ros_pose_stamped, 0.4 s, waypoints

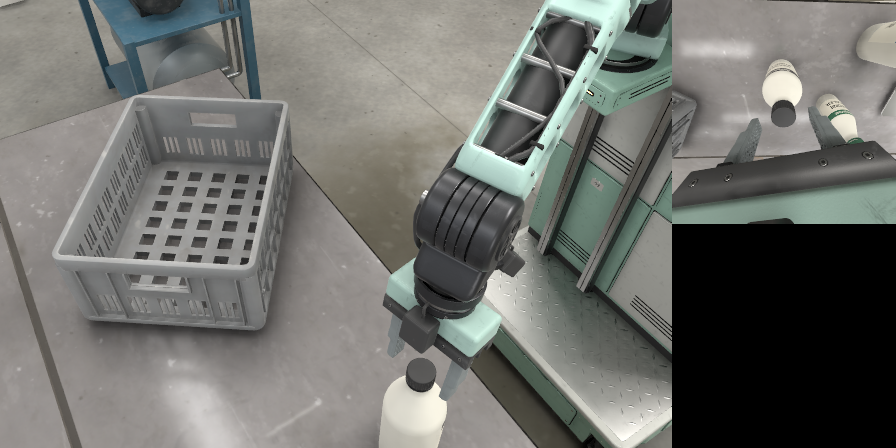R 812 163 232, 14 3 -99, -24 97 0, 66. Camera 1070 412 853, -34 -58 -74, -86 52 -1
pose: {position: {x: 0.8124, y: 0.1630, z: 0.2319}, orientation: {x: -0.121, y: 0.990, z: 0.008, w: 0.072}}
gripper: {position: 0.0660}

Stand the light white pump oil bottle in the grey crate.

pose: {position: {x: 0.8120, y: 0.1624, z: 0.2151}, orientation: {x: -0.121, y: 0.990, z: 0.009, w: 0.073}}
gripper: {position: 0.0461}
